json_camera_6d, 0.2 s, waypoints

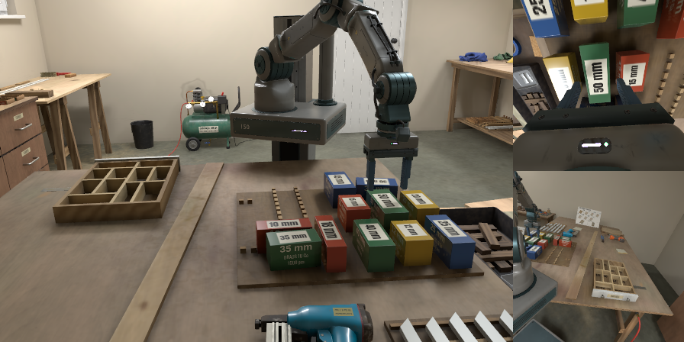R 308 31 1005, 2 94 34, -100 4 -3, 68. Base. Camera 485, -3 -94 -34
{"arm": {"position": [0.308, 0.031, 1.005], "rotation": [0.044, 0.336, -0.941, -0.999, 0.038, -0.033], "gripper": 0.068}, "base": [0.000, 0.000, 0.000]}

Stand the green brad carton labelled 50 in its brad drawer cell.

{"arm": {"position": [0.309, 0.035, 1.006], "rotation": [0.044, 0.336, -0.941, -0.999, 0.038, -0.033], "gripper": 0.068}, "base": [0.000, 0.000, 0.000]}
